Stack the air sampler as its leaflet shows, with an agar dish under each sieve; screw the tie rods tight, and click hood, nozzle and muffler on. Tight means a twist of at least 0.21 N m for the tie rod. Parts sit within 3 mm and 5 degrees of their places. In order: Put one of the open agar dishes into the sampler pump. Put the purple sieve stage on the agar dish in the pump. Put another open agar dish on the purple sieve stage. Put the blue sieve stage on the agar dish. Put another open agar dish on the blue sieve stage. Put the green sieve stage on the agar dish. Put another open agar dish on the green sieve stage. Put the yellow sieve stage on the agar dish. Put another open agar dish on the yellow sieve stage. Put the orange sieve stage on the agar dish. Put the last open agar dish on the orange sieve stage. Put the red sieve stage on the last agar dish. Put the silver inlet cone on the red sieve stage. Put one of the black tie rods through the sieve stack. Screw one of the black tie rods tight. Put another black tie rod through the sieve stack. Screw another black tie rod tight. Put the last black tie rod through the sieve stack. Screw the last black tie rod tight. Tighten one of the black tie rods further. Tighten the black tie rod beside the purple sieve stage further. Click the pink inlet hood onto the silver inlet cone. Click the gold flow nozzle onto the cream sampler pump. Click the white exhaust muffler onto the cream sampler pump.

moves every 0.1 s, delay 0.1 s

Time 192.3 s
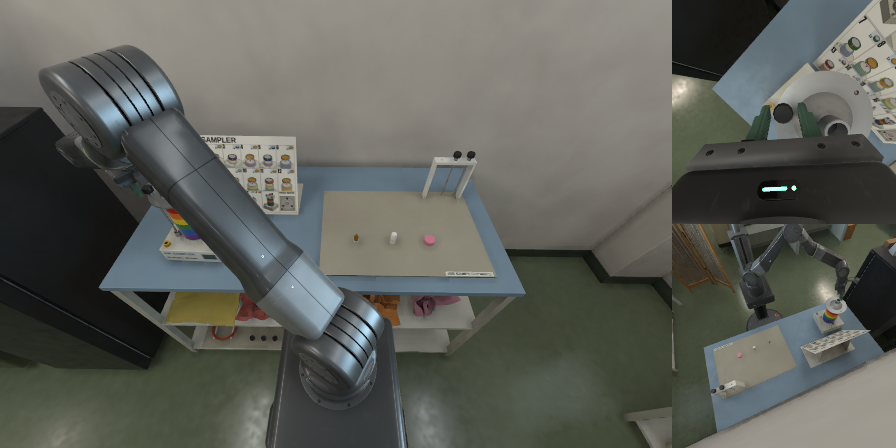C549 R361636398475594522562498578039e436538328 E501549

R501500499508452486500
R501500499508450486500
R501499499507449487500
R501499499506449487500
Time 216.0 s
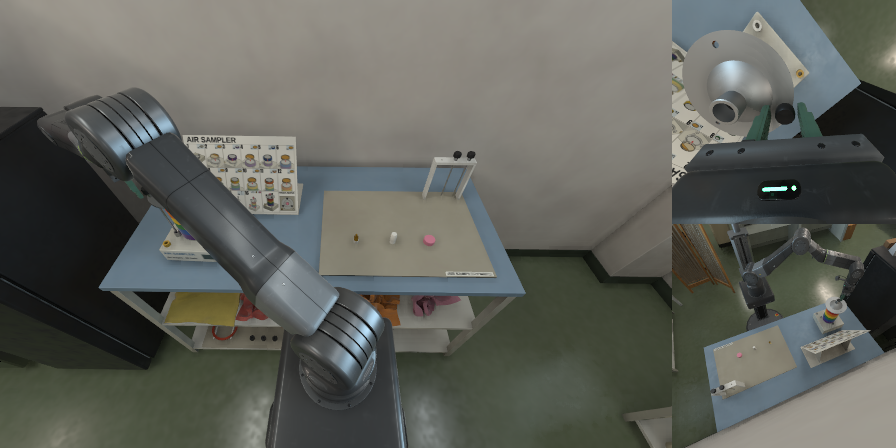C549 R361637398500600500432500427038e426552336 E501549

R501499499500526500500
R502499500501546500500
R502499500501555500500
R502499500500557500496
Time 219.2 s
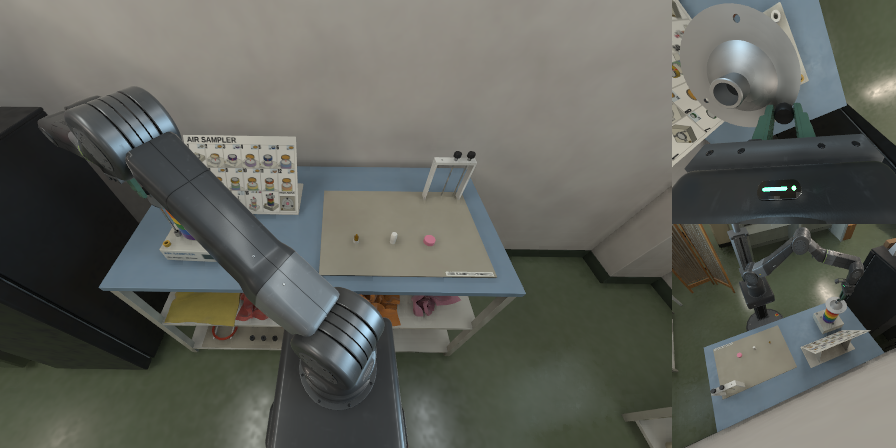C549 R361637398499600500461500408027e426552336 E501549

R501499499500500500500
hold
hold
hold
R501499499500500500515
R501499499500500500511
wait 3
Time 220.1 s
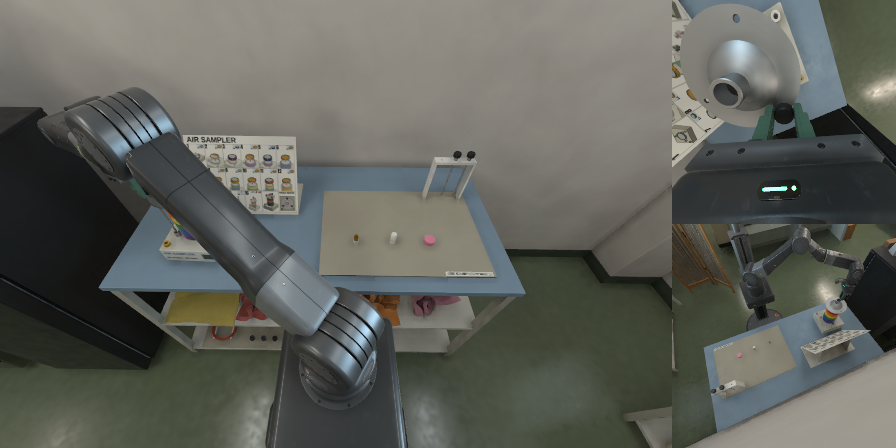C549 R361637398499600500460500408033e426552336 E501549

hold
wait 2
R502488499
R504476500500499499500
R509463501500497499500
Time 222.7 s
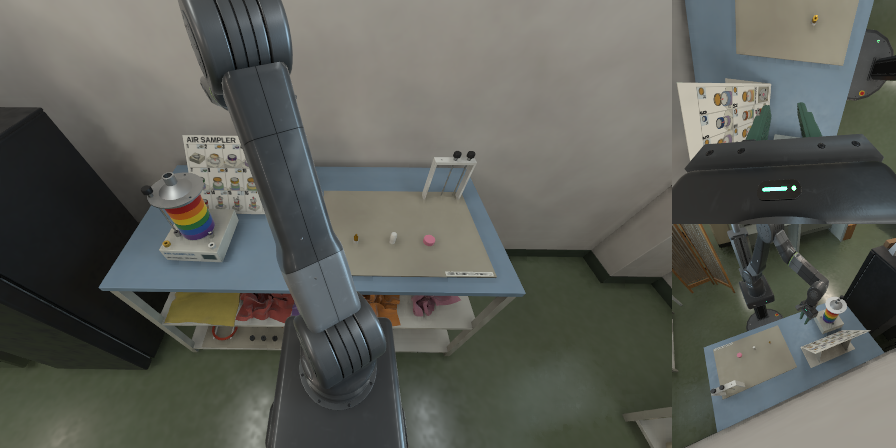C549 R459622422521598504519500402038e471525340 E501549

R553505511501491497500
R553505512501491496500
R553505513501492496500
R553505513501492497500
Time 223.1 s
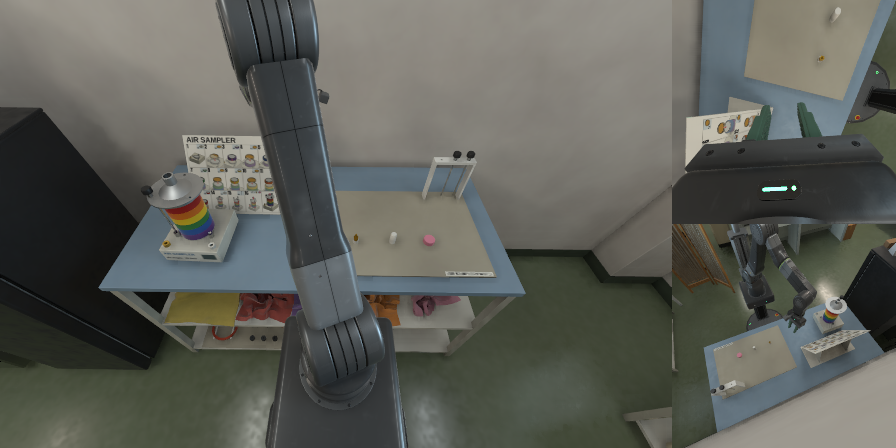C549 R482624428525597508532500405038e479524342 E501549

R553505513502492497500
R553504512502492497500
R552504512502492497500
R552505513502491497500
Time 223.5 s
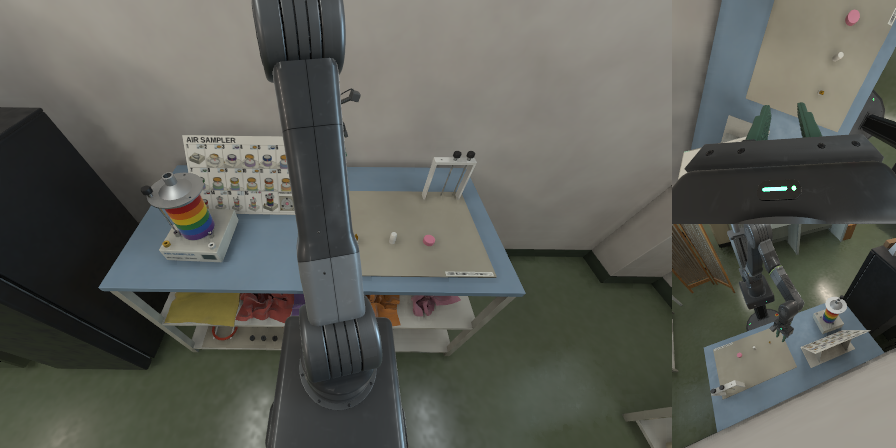C549 R504626434527595513543500410038e487524346 E501549

R552505513502491497500
R552505513502492497500
R552504513502492497500
R552504513502492497500
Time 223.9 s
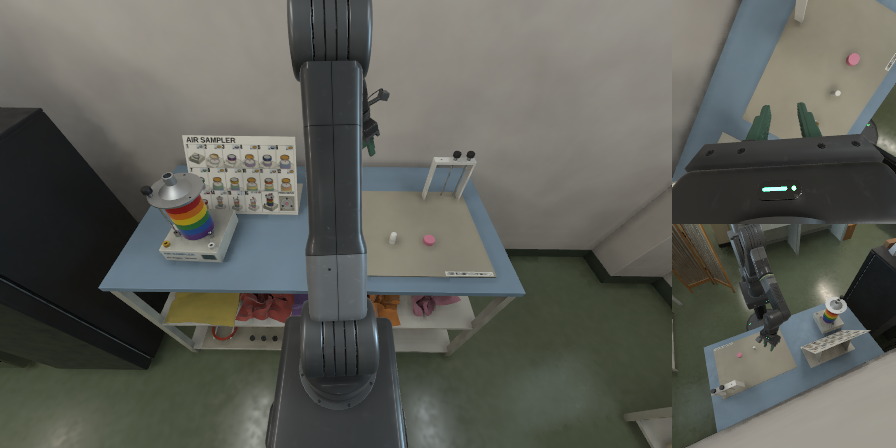C549 R527629440529594518554500416038e496527350 E501549

R552505512502492497500
R552505512502492497500
R552505513502492497500
R551504513503492497500
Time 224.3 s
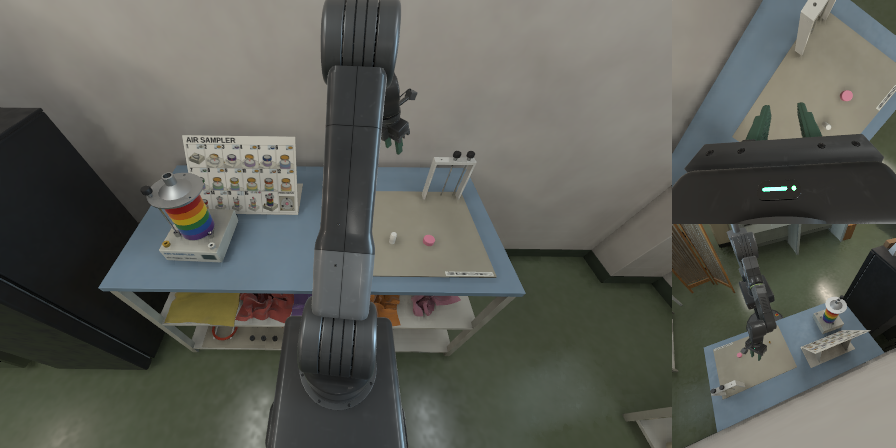C549 R549631446529592524564500423038e506530355 E501549

R551505513503491497500
R551504513503491498500
R551505513502492498500
R551504513503492497500
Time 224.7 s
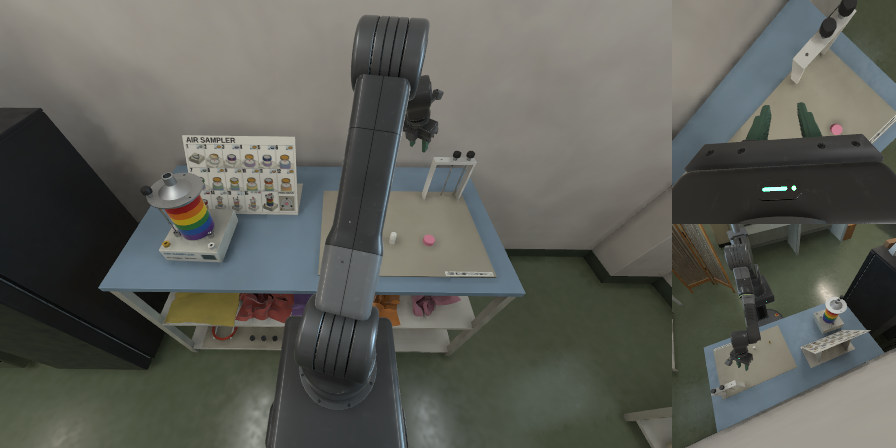C549 R571634452529591531573500432038e517536360 E501549

R551504513503492497500
R551504512503492498500
R550505513503492498500
R547506512503492498500
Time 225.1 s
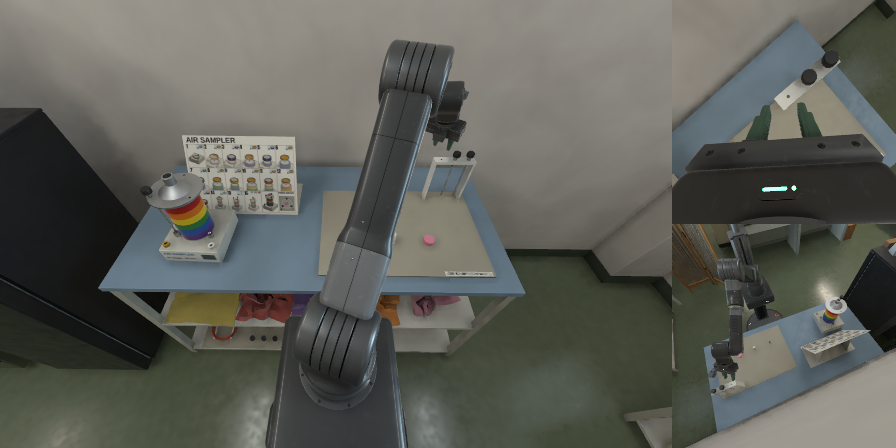C549 R594636458527588538581500441038e529545364 E501549

R541508510502493498500
R528509507502495499500
R515510504
R506505501
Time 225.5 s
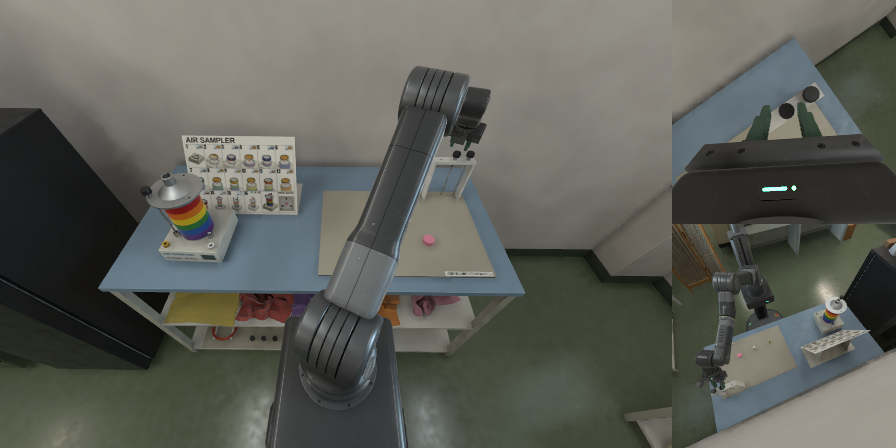C549 R609641462525587543586500449038e540556368 E501549

hold
hold
hold
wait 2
R497499499
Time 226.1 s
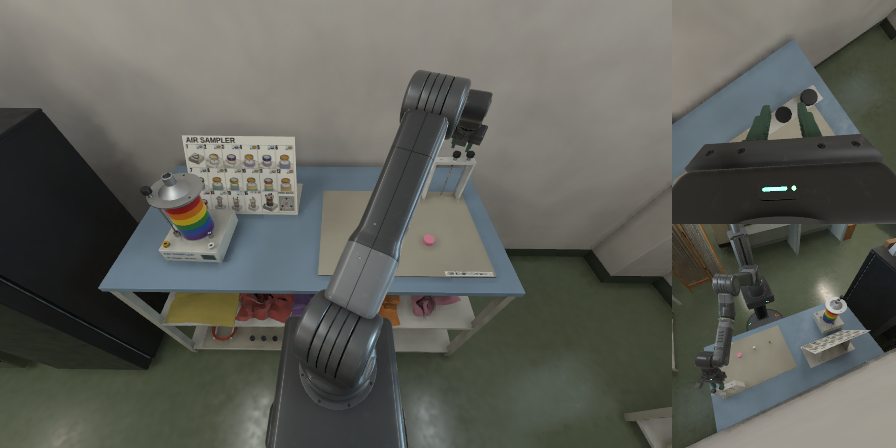C549 R610642462525587543586500449038e541558369 E501549

R496499499
hold
hold
hold
R499507499
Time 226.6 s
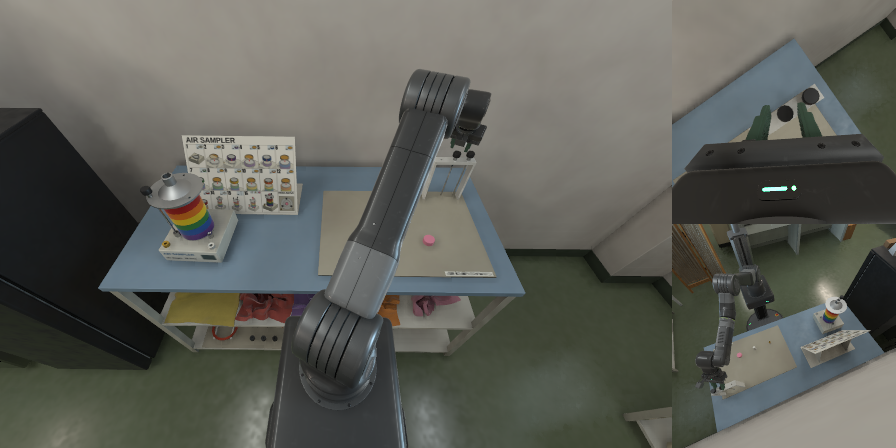C549 R609642462525587543586500449038e541557369 E501549

R499516498
R499519498
R499515498
R499508498
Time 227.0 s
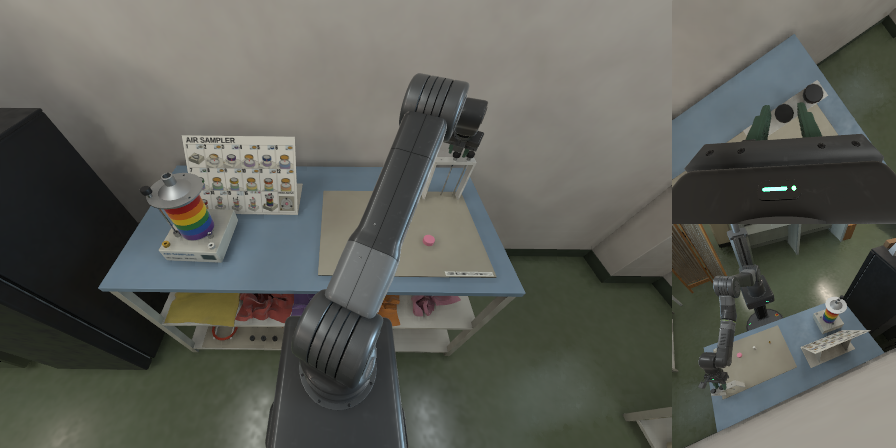C549 R609648462525587543586500449038e541559370 E501549

R499502499
hold
hold
R499498499500500499479
hold
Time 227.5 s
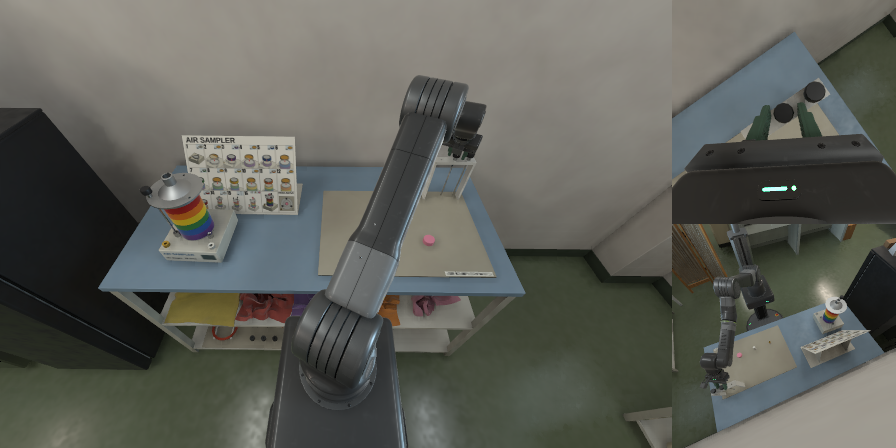C549 R610650462525587543586500449038e542560371 E501549

hold
R499499499
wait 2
R499493499
R499483499
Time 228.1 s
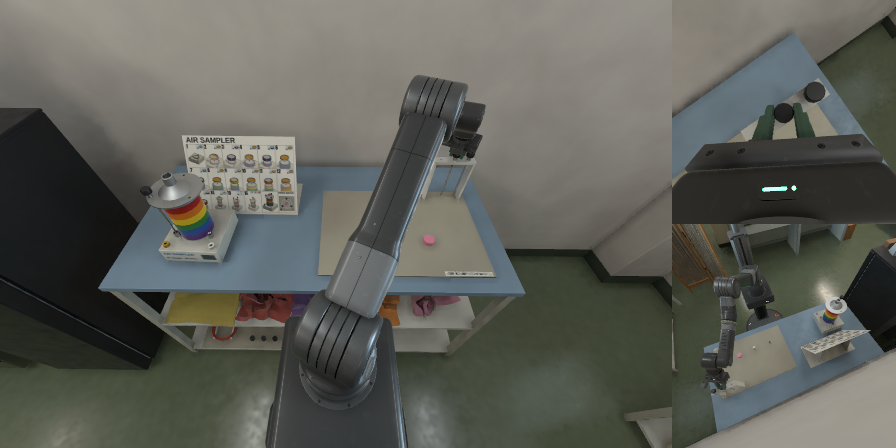C549 R609650462526587543586500449027e542560371 E501549

R499469499
R499457499
R499448499
R499445498
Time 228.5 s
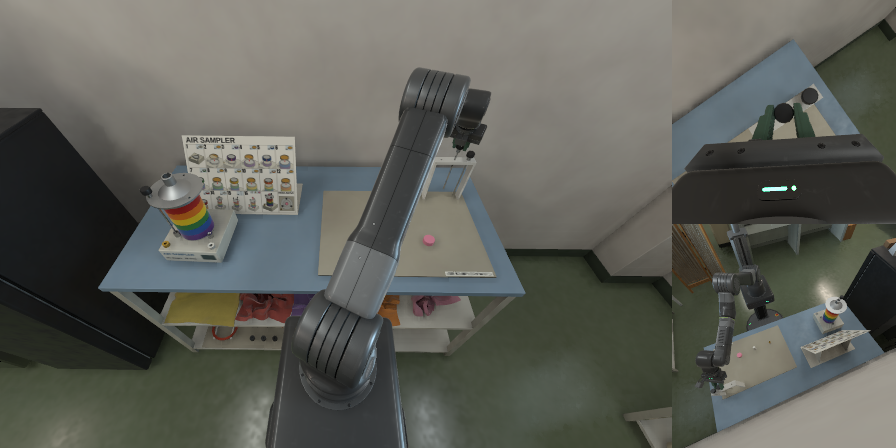C549 R609638462526586543586500449027e540556368 E501549

R499444499
R499445499
R497445499500499500500
R495445499500498500500
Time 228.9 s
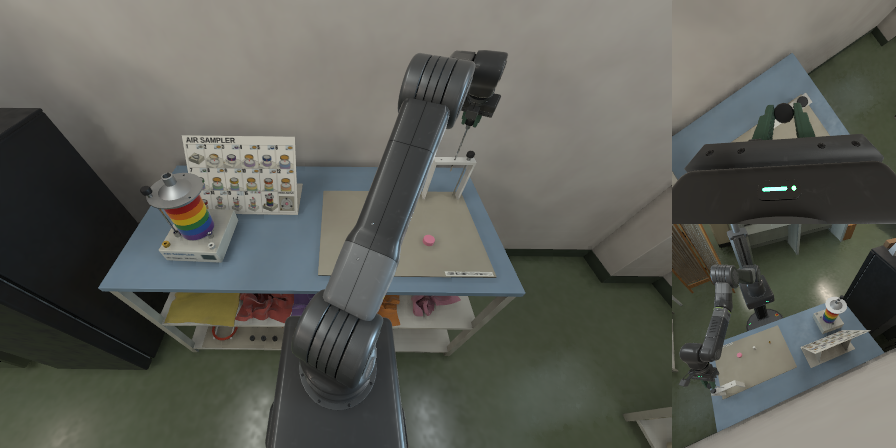C549 R610615462526587543586500449027e538549364 E501549

R485450497500496500500
R470460495500494501500
R457470492500493500500
R448482491500492500500
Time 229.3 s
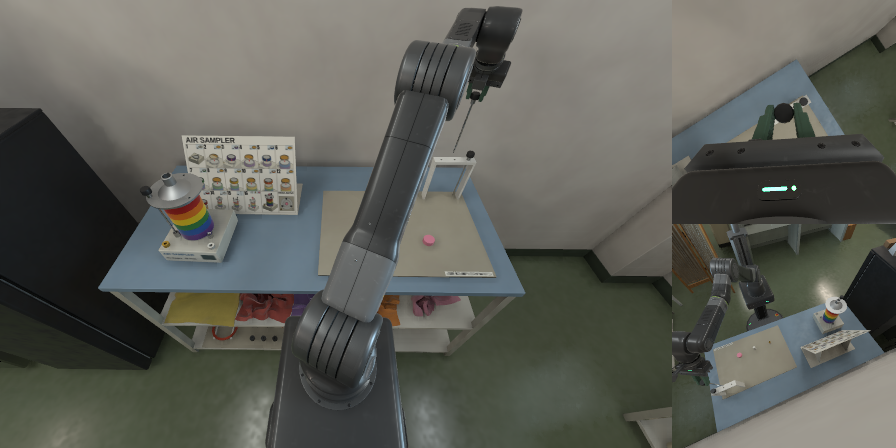C549 R603595461523587544589500454027e534543360 E501549

R445490491500492500500
R445495491500492500500
R445496490500492500500
R444496490500492501500
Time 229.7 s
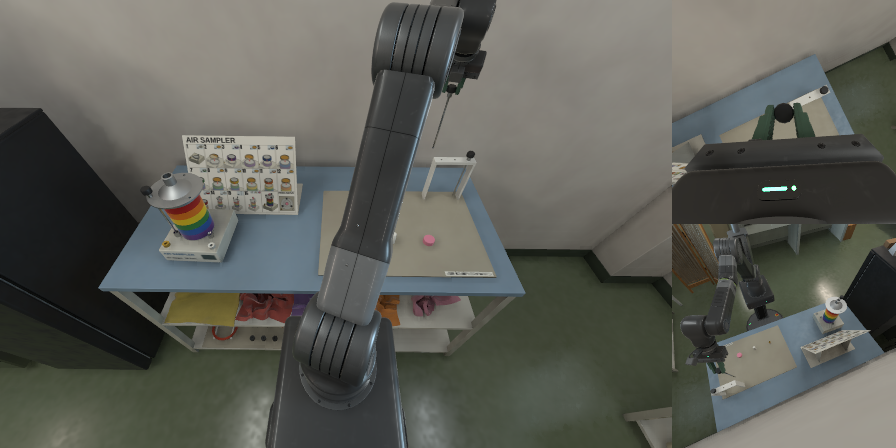C549 R581589458518587547593500464027e523530351 E501549

R444496490500492501500
R445497490500491500500
R445497490500491500500
R445497490500492500500
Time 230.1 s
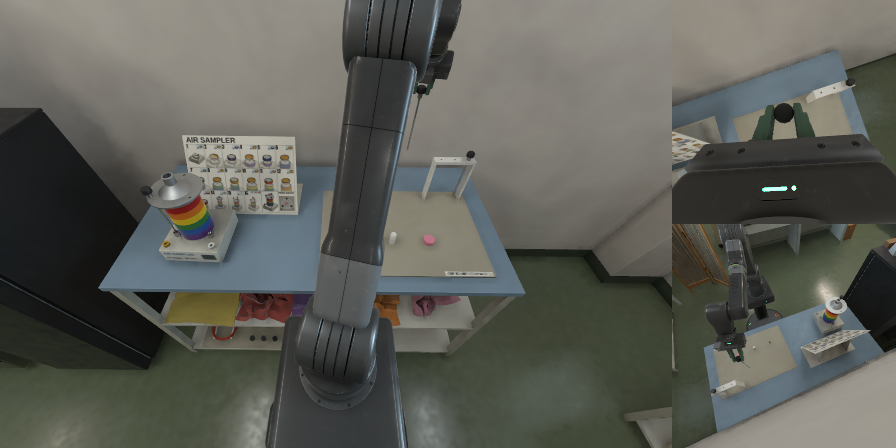C549 R558588454512586549597500476027e512522342 E501549

R445497490500492500500
R445497490500492500500
R445496490500492501500
R445496490500492501500
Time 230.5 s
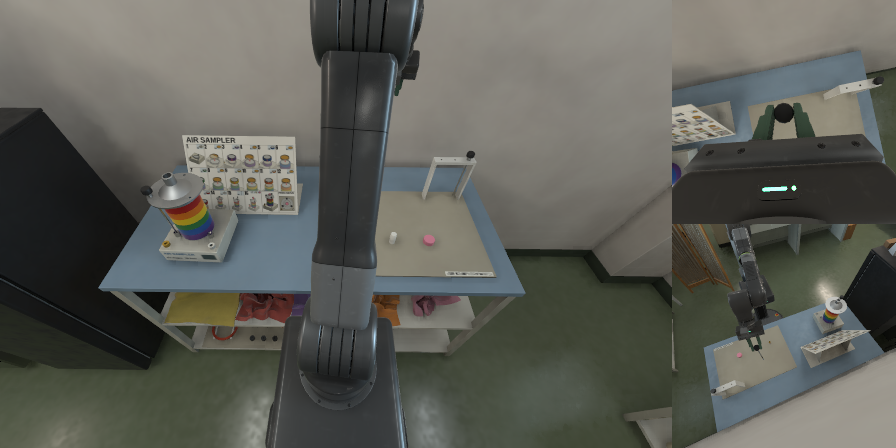C549 R534587450506586550599499488027e504517334 E501549

R445497490499492500500
R445497490500492500500
R445497490500491500500
R446497490500491501500
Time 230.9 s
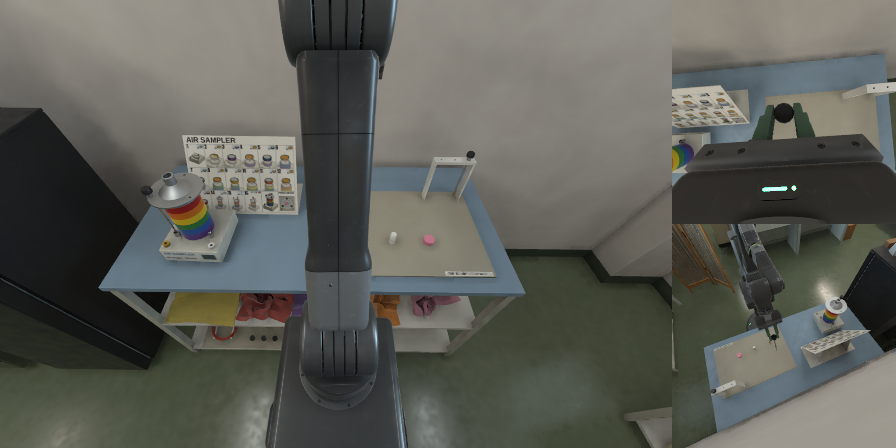C549 R510586447501587550600499500027e497514328 E501549

R446497490500492501500
R446496490500492500500
R445496489500492500500
R446497489500492501500
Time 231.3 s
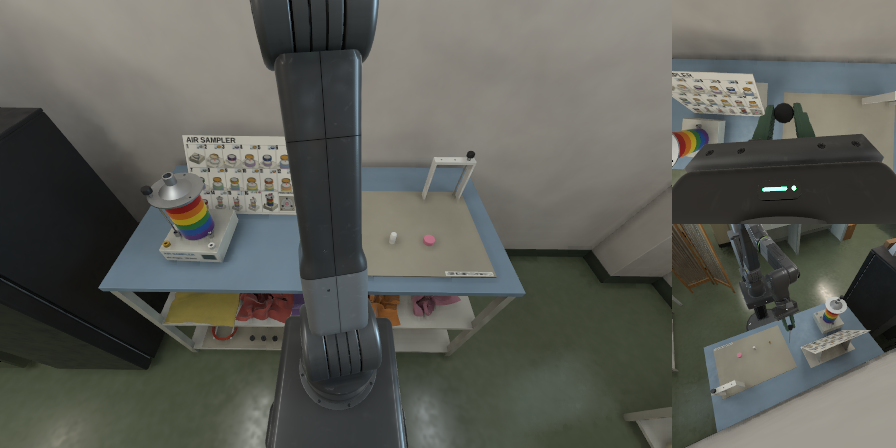C549 R487585443494587550599500512027e492513323 E501549

R446497490500492501500
R446497490500492500500
R446497490500491500500
R446497490500491501500
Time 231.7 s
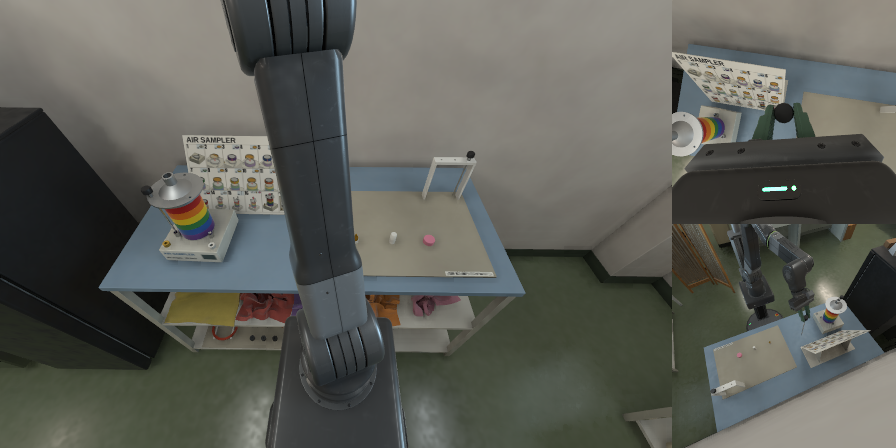C549 R463584439489587549597500524027e486513321 E501549

R446496490500492501500
R446497489500492500500
R446497489500492500500
R447497490500492501500
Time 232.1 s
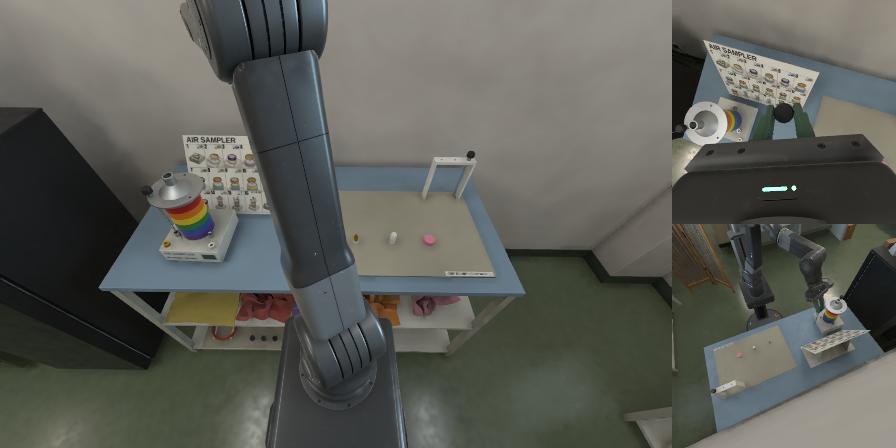C549 R440583435483587547594500535027e480514322 E501549

R447496490500492501500
R447496489500491500500
R446497489500491500500
R447496490500492501500
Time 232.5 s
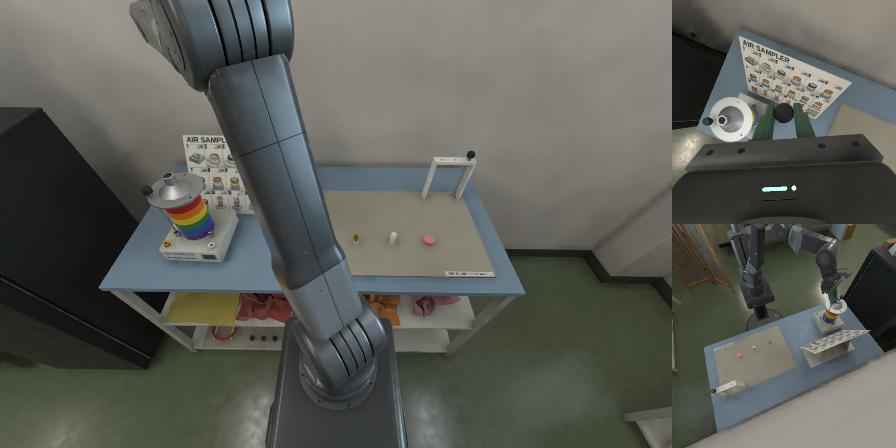C549 R416582431477587544589500546027e472517324 E501549

R447497490500492501500
R447497489501492501500
R449498489501492501500
R452499490500492500500
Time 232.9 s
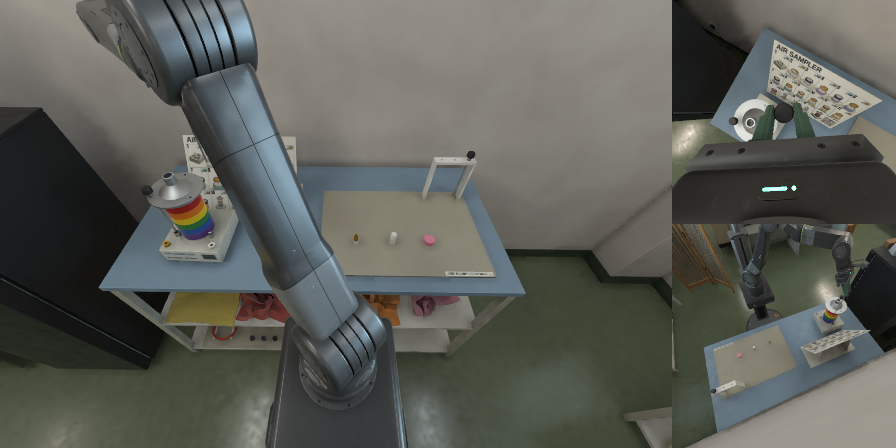C549 R393582427472587541582500557027e462521327 E501549

R462503492500494500500
R476507495500497501500
R490507497
R497502498
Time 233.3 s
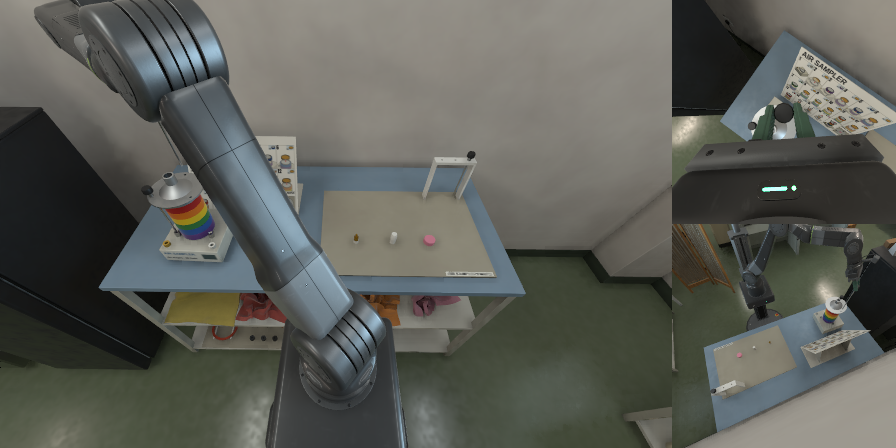C549 R376583424469587539577500563027e453526329 E501549

hold
hold
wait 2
R502499499
R503499498
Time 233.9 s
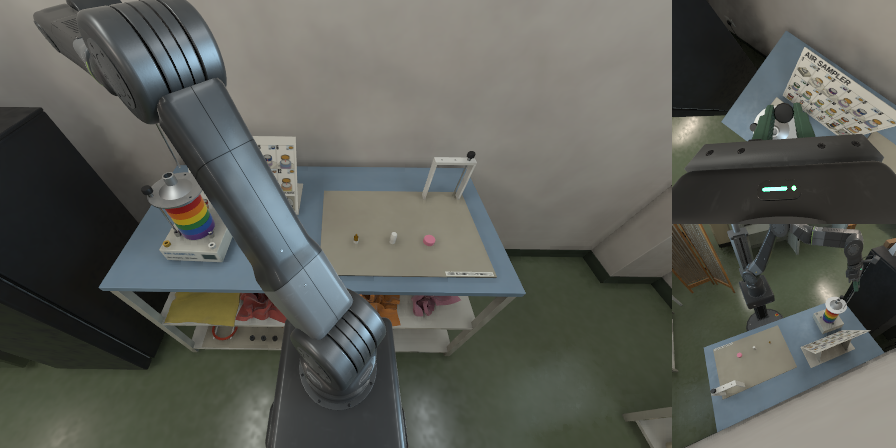C549 R375584424468587539577500563027e452527329 E501549

R504499498
hold
hold
hold
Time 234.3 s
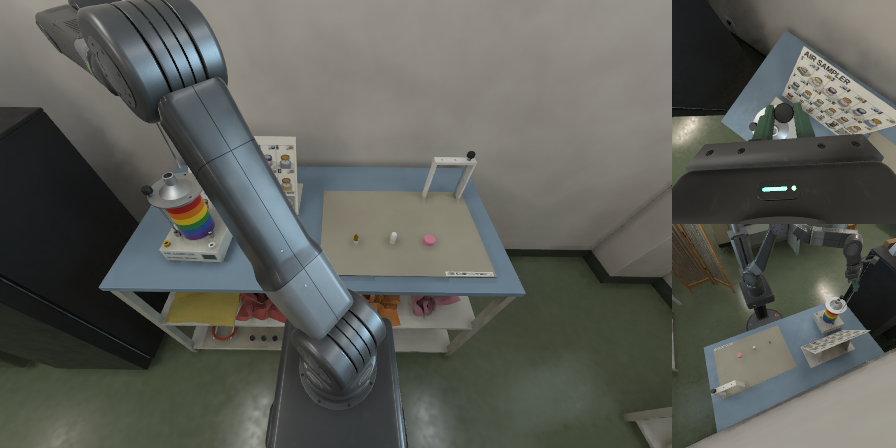C549 R376584424468587539577500563027e453526329 E501549

R501499499
R501501499500500499500
R501504499499500499500
R501505499
R501505499
R501504499
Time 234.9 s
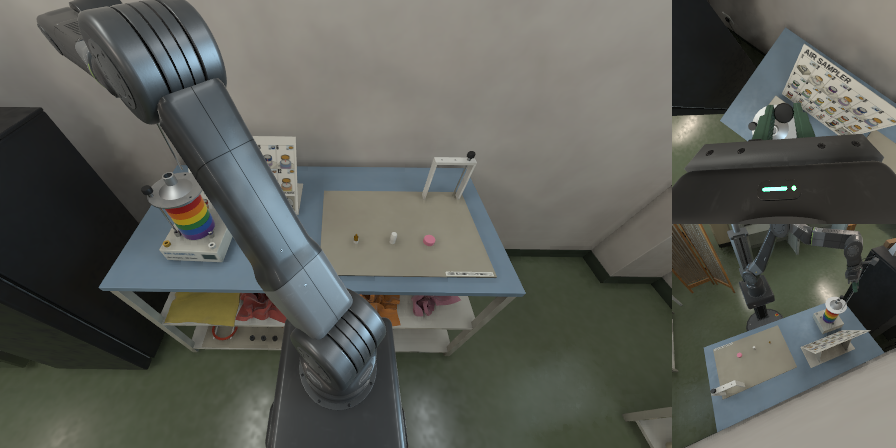C549 R376586424469587538577500563027e452527330 E501549

R501504499
R502504499
R502505498
R501504498
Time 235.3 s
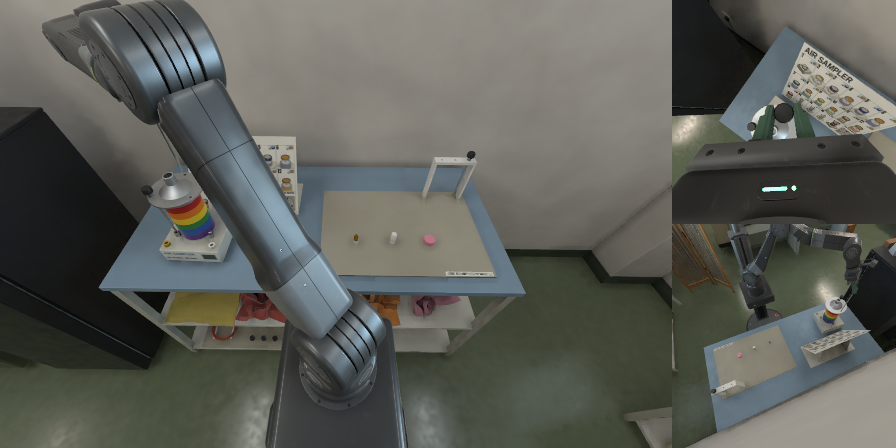C549 R376589424469587538577500563027e452527330 E501549

R501504499
R501505499
R501504499
R501502499
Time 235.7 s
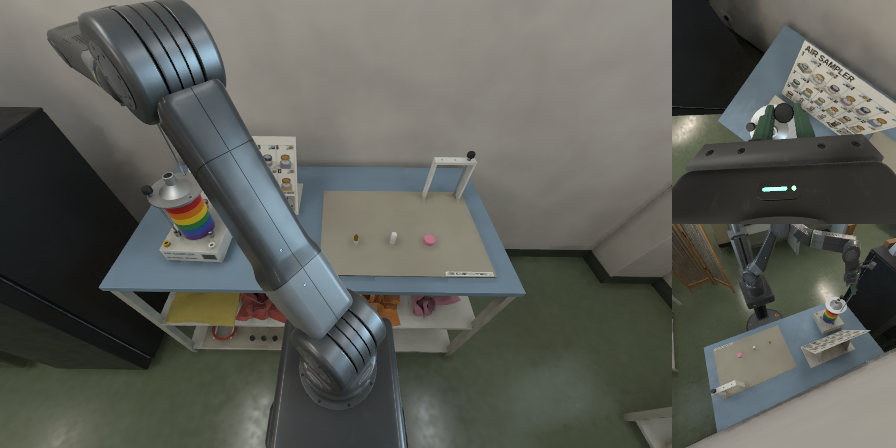C549 R376591424469587538577500563027e452527330 E501549

hold
hold
R501500498
R501509498
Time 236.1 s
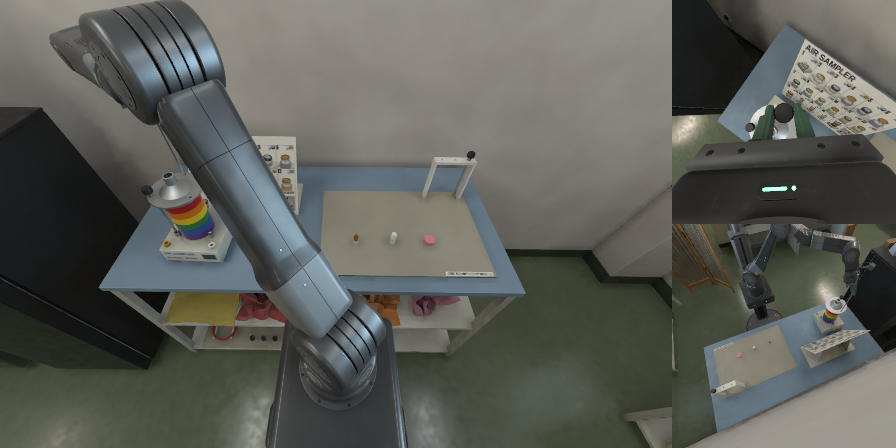C549 R376592424469587538577500563027e452528330 E501549

R501520498
R502534499
R502543499
R501548499
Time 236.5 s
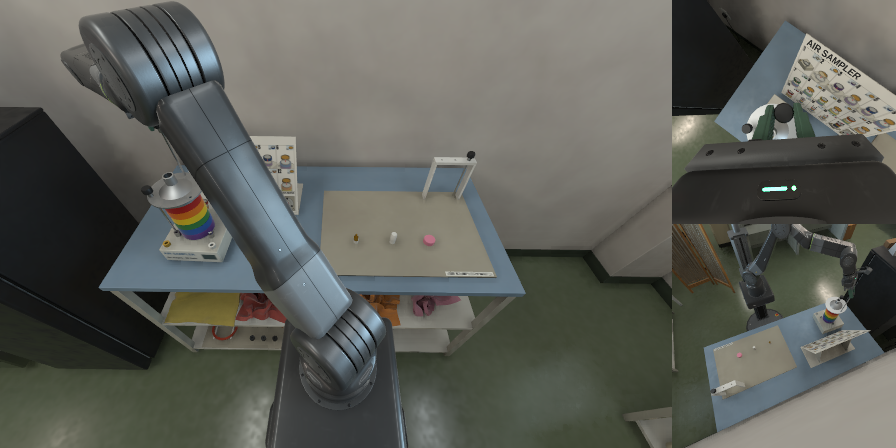C549 R376601424469587538577500563027e450529331 E501549

R501549499
R501546499
R502541499
R502531498
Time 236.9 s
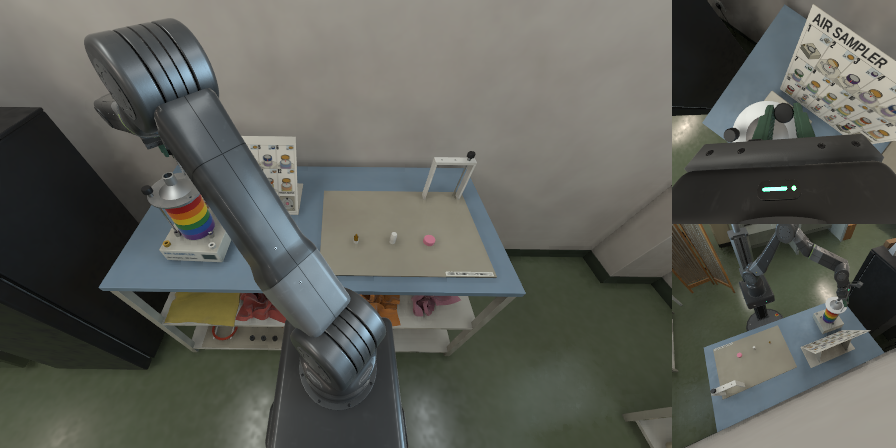C549 R376622424469587538577500563027e446533335 E501549

R501520498
R501512498
R501509499
R501507499
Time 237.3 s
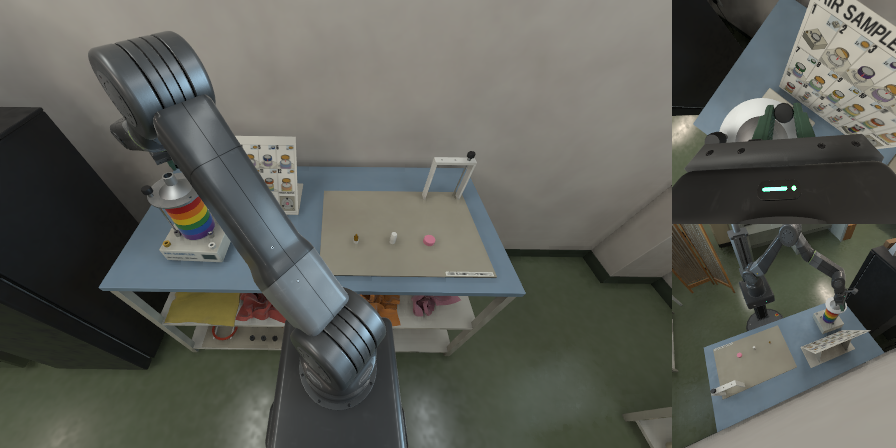C549 R376632423469587538577500563027e444536337 E501549

R501506499
R501503499
hold
hold
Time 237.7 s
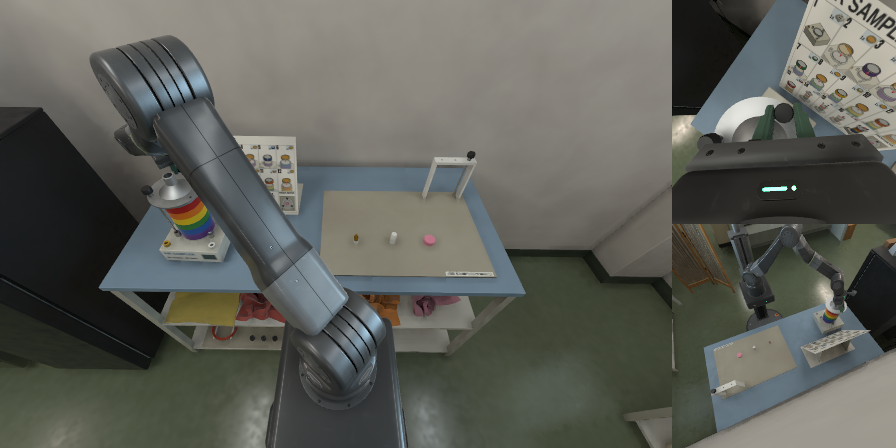C549 R376635423469587538577500564027e443537338 E501549

R501499500500500500514
R501499500500500500513
hold
hold
